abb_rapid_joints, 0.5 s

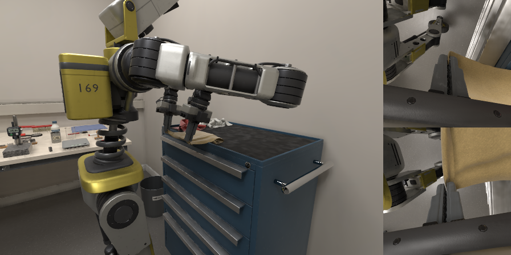R joints 78 38 -85 131 -85 84 0, 247 -69 438, -25 17 -95, 97 6 -24, 2. L joints 111 48 -121 135 -74 62 -14, 255 131 436, -24 -17 -96, 97 -3 -24, 3. Torso joints 484. Base. Camera -117 -626 614, 55 81 -20, 83 -56 0
T_ROB_R: MoveAbsJ [77.6,38.4,-85.5,131.4,-85.5,83.7,-0.1], vmax, fine, tool0;
T_ROB_R: g_MoveTo 2.4;
T_ROB_L: MoveAbsJ [110.8,47.6,-121.1,134.7,-74.0,62.2,-14.1], vmax, fine, tool0;
T_ROB_L: g_MoveTo 3.0;
Set_torso [484.0];
Set_base [0.0,0.0,0.0];

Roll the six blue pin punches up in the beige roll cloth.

T_ROB_R: MoveAbsJ [74.9,38.6,-87.7,130.3,-89.5,82.1,-1.6], vmax, fine, tool0;
T_ROB_R: g_MoveTo 5.0;
T_ROB_L: MoveAbsJ [107.5,46.7,-123.0,133.2,-78.1,60.0,-14.0], vmax, fine, tool0;
T_ROB_L: g_MoveTo 5.3;
Set_base [0.0,0.1,0.0];
